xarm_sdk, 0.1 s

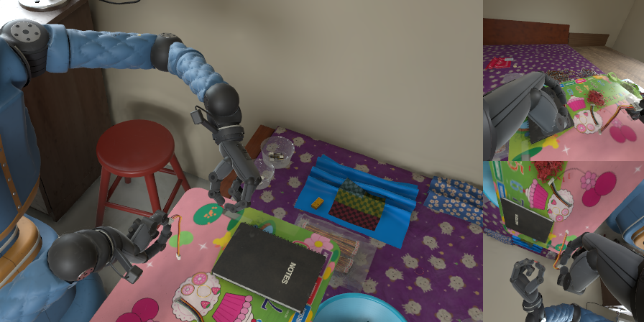R 598 48 457, 21 98 2, -12 4 -99, 0, tips 17 37 108, 25 54 109, 6 45 64, -13 42 57. L 666 153 416, -9 -66 -75, -99 10 3, 0, tips 17 -33 107, 25 -54 109, 6 -45 64, -13 -42 57. Camera 963 -453 1254, -28 64 -72, 90 43 4
right.set_servo_cartesian([597.9, 48.1, 457.3, -89.1, 7.5, -11.9])
right.set_gripper_position(0)
right.move_thumb(17.3, 37.2, 107.7)
right.move_index(24.6, 53.9, 108.8)
right.move_middle(5.6, 44.7, 64.0)
right.move_ring(-13.5, 42.0, 57.1)
left.set_servo_cartesian([665.8, 152.8, 415.8, 177.7, -41.3, -94.3])
left.set_gripper_position(1)
left.move_thumb(17.0, -33.2, 107.4)
left.move_index(24.6, -54.1, 109.2)
left.move_middle(5.6, -45.5, 63.8)
left.move_ring(-13.5, -42.1, 56.7)

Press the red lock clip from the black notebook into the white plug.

right.set_servo_cartesian([593.6, 48.5, 459.4, -88.2, 7.0, -11.2])
right.move_thumb(18.5, 42.4, 105.2)
right.move_index(24.6, 49.3, 106.2)
right.move_middle(5.6, 44.3, 64.1)
right.move_ring(-13.2, 41.2, 57.6)
left.set_servo_cartesian([652.0, 146.9, 431.7, 176.5, -50.2, -93.4])
left.move_thumb(18.2, -40.0, 104.9)
left.move_index(24.6, -48.2, 105.9)
left.move_middle(5.6, -44.7, 64.4)
left.move_ring(-13.3, -41.3, 57.5)
